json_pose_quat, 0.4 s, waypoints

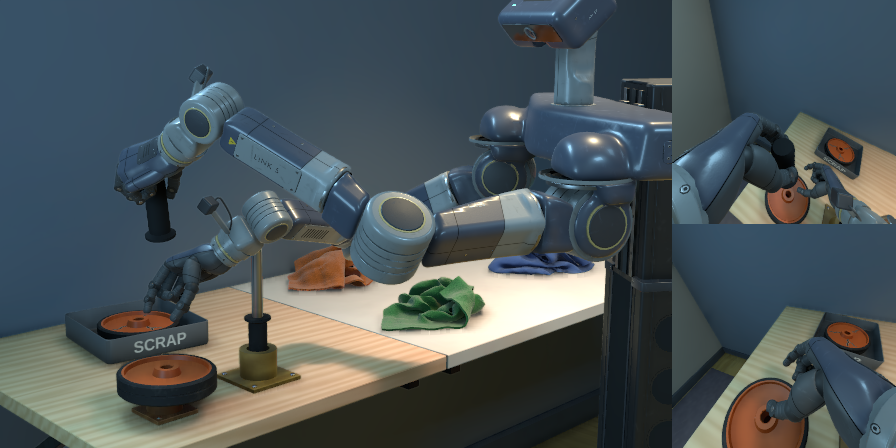R 691 -110 163, 46 39 -80, 65 -76 0, 39, tips 15 10 124, 15 84 126, 6 43 74, -10 41 66, -21 39 60. L 688 4 385, -8 -71 -70, -99 12 0, 25, tips 14 -24 124, 23 -61 125, 6 -66 126, -10 -43 56, -22 -42 50. Base. Camera 566 1547 647, -10 -97 -20, -99 10 0
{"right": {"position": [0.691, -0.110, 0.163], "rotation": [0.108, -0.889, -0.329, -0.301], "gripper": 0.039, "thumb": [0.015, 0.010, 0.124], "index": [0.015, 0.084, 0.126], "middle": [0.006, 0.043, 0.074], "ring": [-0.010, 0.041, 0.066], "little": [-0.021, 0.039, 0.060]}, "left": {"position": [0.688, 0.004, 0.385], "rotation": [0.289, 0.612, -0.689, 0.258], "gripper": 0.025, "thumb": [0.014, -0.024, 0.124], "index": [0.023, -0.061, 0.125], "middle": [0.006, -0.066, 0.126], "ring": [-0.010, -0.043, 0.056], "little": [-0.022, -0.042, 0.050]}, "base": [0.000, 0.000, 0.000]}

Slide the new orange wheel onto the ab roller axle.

{"right": {"position": [0.682, -0.067, 0.105], "rotation": [0.118, -0.881, -0.350, -0.295], "middle": [0.006, 0.043, 0.073]}, "left": {"position": [0.689, 0.003, 0.385], "rotation": [0.291, 0.607, -0.694, 0.255], "gripper": 0.009, "thumb": [0.015, -0.038, 0.121], "index": [0.022, -0.055, 0.123], "middle": [0.005, -0.056, 0.122]}}
